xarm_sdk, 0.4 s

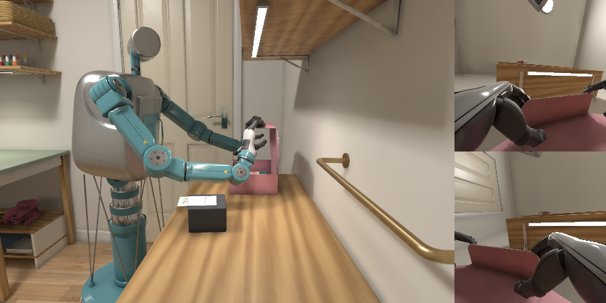R 625 -100 244, 64 76 14, -22 0 98, 50, tips 15 14 125, 21 79 126, 4 80 125. L 627 109 244, 61 -78 14, 22 0 -98, 50, tips 15 -14 124, 21 -81 125, 4 -78 125. Base. Camera 551 -1184 378, -6 98 -19, 100 6 0
right.set_servo_cartesian([624.6, -100.4, 244.0, 81.6, 9.3, 138.4])
right.set_gripper_position(446)
right.move_thumb(14.7, 13.9, 124.6)
right.move_index(21.2, 78.9, 125.9)
right.move_middle(4.3, 79.7, 125.3)
left.set_servo_cartesian([627.3, 108.9, 243.5, -82.0, 9.7, -140.5])
left.set_gripper_position(445)
left.move_thumb(14.8, -14.3, 124.2)
left.move_index(20.8, -80.6, 125.1)
left.move_middle(4.3, -78.4, 125.4)
base.move(0.0, 0.0, 0.0)

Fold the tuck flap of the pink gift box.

right.set_servo_cartesian([625.0, -100.1, 243.3, 81.7, 9.3, 138.4])
right.set_gripper_position(430)
right.move_thumb(14.8, 14.1, 124.6)
right.move_index(21.3, 75.6, 124.9)
right.move_middle(4.3, 79.8, 124.9)
left.set_servo_cartesian([627.6, 108.9, 243.3, -82.0, 9.7, -140.5])
left.set_gripper_position(443)
left.move_thumb(14.8, -14.4, 124.2)
left.move_index(21.2, -79.1, 125.9)
left.move_middle(4.3, -79.4, 125.4)
base.move(0.0, -0.1, 0.0)
